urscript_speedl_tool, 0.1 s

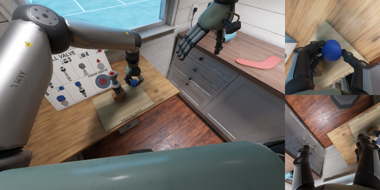R 220 226 360, 0 100 0, -99 0 -11, 126, tips 0 -75 145, 23 74 147, 0 74 147, -23 74 147. L -57 527 473, -1 100 1, 94 1 -34, 48, tips 0 31 144, 23 -27 146, 0 -35 147, -23 -26 146. Camera 1436, 0 82 57, 100 0 0

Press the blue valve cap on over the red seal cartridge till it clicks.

speedl(in_tool([0.004, -0.001, -0.001, 0.00, 0.00, 0.00]), a=5) # right
rq_move(0) # right
set_thumb([0.000, 0.000, 0.000]) # right
set_index([0.000, 0.000, 0.000]) # right
set_middle([0.000, 0.000, 0.000]) # right
set_ring([0.000, 0.000, 0.000]) # right
speedl(in_tool([-0.016, -0.012, -0.212, 0.00, 0.00, 0.00]), a=5) # left
rq_move(187) # left
set_thumb([0.000, 0.000, 0.000]) # left
set_index([0.000, 0.000, 0.000]) # left
set_middle([0.000, 0.000, 0.000]) # left
set_ring([0.000, 0.000, 0.000]) # left
